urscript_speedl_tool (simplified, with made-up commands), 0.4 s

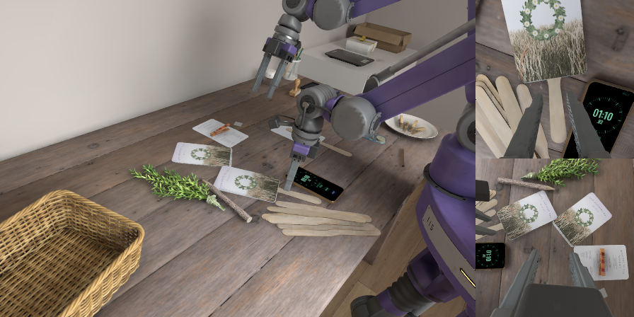R 108 364 880, -29 91 -29, -72 0 69, 41. L 193 537 699, -8 100 2, 29 0 96, 33. Camera 576, 6 56 82, 99 -10 0

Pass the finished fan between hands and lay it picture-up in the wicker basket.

right: speedl(in_tool([0.000, 0.000, 0.000, 0.00, 0.00, 0.00]), a=5)
right: rq_move(126)
left: speedl(in_tool([-0.001, 0.000, 0.054, 0.00, 0.00, 0.00]), a=5)
left: rq_move(150)
